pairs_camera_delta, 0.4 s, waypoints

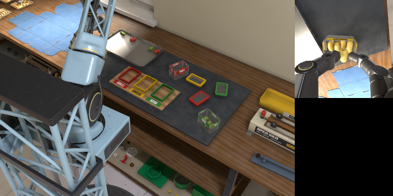R -271 -275 1731, -1 72 69, -87 33 -36, 16, tips 0 -19 176, 30 117 163, 0 20 178, -30 117 163. Base. Camera 1119, 0 -71 -70

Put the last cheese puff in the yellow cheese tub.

position x=+0 y=+1 z=+1 rotation rx=-0.1 ry=-0.5 rz=-0.2 grip=-15 thumb thumb_x=+0 thumb_y=+2 thumb_z=-1 index index_x=+0 index_y=+0 index_z=+0 middle middle_x=+0 middle_y=-3 middle_z=+0 ring ring_x=+0 ring_y=+0 ring_z=+0 | base forward=+0 left=+0 turn_left=+0.0
